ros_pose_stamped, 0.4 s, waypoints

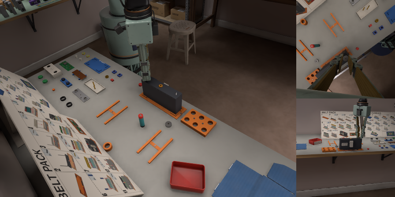R 572 -350 123, 0 0 -100, -70 71 0, 22. Base. Camera 1051 -761 606, -54 46 -71, 71 70 -9
pose: {position: {x: 0.5719, y: -0.3498, z: 0.1228}, orientation: {x: -0.380, y: 0.925, z: -0.001, w: 0.001}}
gripper: {position: 0.0221}
base: {forward: 0.0000, left: 0.0000, turn_left: 0.000}

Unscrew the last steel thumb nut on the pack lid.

pose: {position: {x: 0.5721, y: -0.3495, z: 0.1231}, orientation: {x: -0.657, y: 0.754, z: 0.000, w: 0.001}}
gripper: {position: 0.0174}
base: {forward: -0.0002, left: 0.0000, turn_left: 0.000}
